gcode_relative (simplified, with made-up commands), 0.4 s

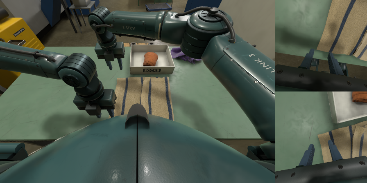R 499 107 919, 8 -5 -100, -1 -100 5, 40. L 262 121 894, -8 -5 -100, 0 -100 5, 40. Base. Head 0 54. Camera 102 0 1266, 58 0 -81, 0 -100 0

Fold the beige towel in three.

T1 G91 G1 X-6.8 Y-0.5 Z-62.6 A-0.6 B0.4 C-0.1 S41.0
T2 G91 G1 X-4.7 Y-0.7 Z-41.7 A-0.5 B0.1 C0.0 S40.3
